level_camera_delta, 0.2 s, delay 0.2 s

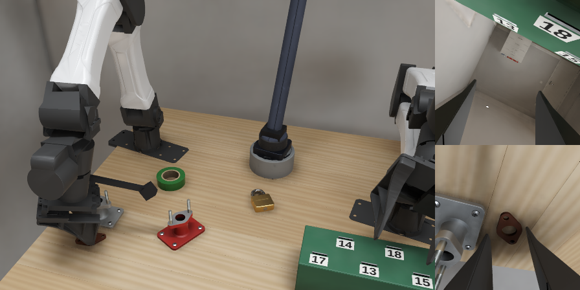R -237 587 600, -26 96 -5, 25 2 -97, 45. L 263 471 453, -42 29 -86, 90 27 -35, 75. Camera 606, 0 55 83, 100 1 0

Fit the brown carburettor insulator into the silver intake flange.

R499502497499500500500
